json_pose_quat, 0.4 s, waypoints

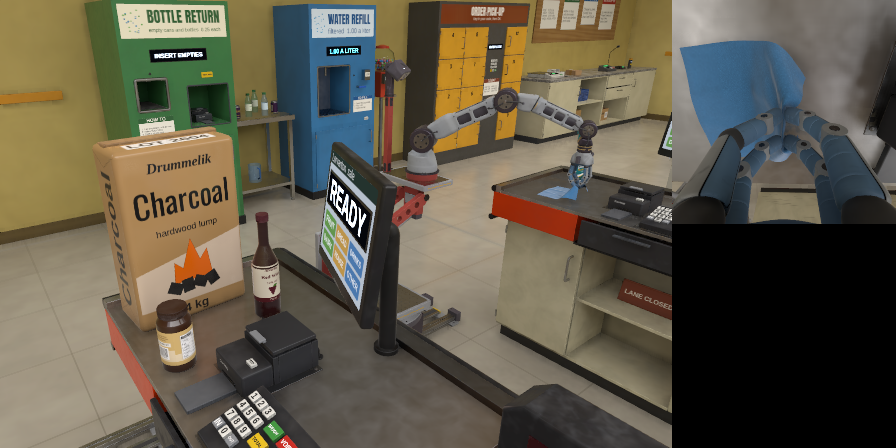R 672 -621 934, -1 0 -100, 6 -100 0, 0, tips 18 -7 148, 18 8 148, -18 6 148, -18 -8 148. Base. Camera -1566 -1767 1628, 55 75 -37, 80 -59 -1
{"arm": {"position": [0.672, -0.621, 0.934], "rotation": [0.001, 1.000, 0.031, -0.003], "gripper": 0.000, "thumb": [0.018, -0.007, 0.148], "index": [0.018, 0.008, 0.148], "middle": [-0.018, 0.006, 0.148], "ring": [-0.018, -0.008, 0.148]}, "base": [0.000, 0.000, 0.000]}

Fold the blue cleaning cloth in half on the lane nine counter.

{"arm": {"position": [0.669, -0.581, 0.957], "rotation": [0.000, 1.000, 0.031, -0.003], "thumb": [0.018, 0.020, 0.132], "index": [0.018, -0.029, 0.123], "middle": [-0.018, -0.031, 0.122], "ring": [-0.018, 0.028, 0.124]}}
